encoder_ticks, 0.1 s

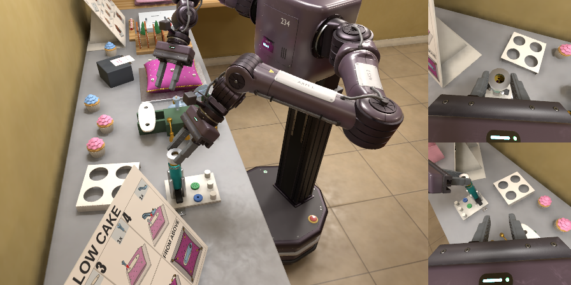R joints 110 52 -94 127 -56 -13 -51, 506 -51 230, 59 43 -68, 59 -80 0, 36. L joints 83 54 -77 116 -68 -37 -46, 586 164 163, 72 -8 -69, -12 -99 0, 41. Torso joints 706. Base. Camera 816 735 740, -39 -64 -66, -85 52 -1
3303,2640,980,3497,1411,1896,1471,36,2994,2657,1176,3369,1279,1624,1530,41,706,0,0,2048

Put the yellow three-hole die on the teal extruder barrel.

3304,2640,981,3497,1411,1897,1471,36,2982,2658,1171,3362,1305,1616,1510,32,707,0,0,2048
